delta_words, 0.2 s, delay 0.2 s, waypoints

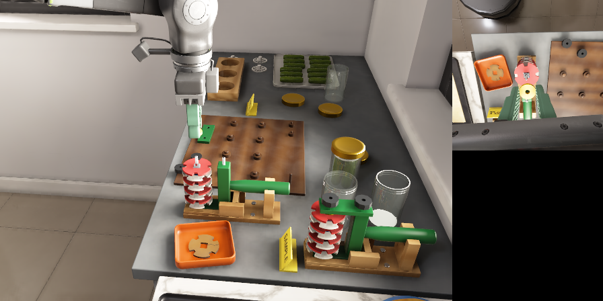R -62 393 673, -1 100 0, 4 0 100, 25. Base. Camera 596, 0 55 83, 100 1 0

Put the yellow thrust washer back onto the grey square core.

R down 7 near 4 cw 4 close 10 B500500500
